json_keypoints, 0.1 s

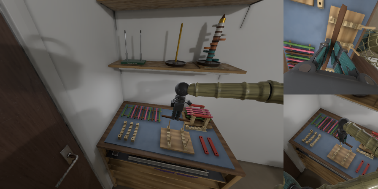R 627 -313 198, 1 0 -100, -93 38 -1, 13. Base. Camera 139 -11 694, 86 -9 -51, -11 -99 0
{"arm": {"points": [625.7, -313.5, 317.9, 642.4, -319.3, 198.0, 611.6, -306.7, 197.7]}, "base": [0.0, 0.0, 0.000]}

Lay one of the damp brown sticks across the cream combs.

{"arm": {"points": [612.2, -330.0, 308.4, 627.4, -335.3, 188.5, 597.2, -325.3, 188.4]}}
